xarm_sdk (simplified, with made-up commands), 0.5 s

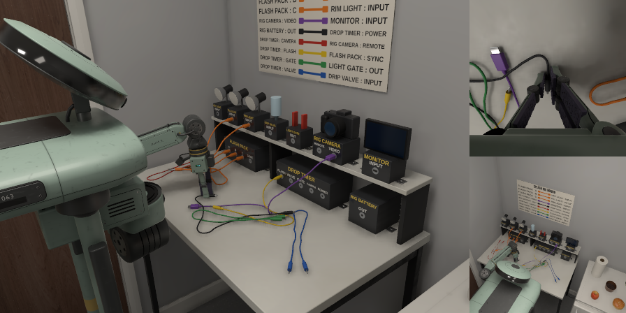R 560 274 20, 6 -6 -100, 63 77 0, 9. Base. Camera 4 -787 630, 50 78 -37, 83 -56 -6
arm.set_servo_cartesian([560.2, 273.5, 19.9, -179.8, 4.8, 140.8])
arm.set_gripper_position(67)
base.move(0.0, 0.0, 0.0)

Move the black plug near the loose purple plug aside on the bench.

arm.set_servo_cartesian([554.1, 281.0, 46.5, -179.7, 4.4, 148.4])
arm.set_gripper_position(0)
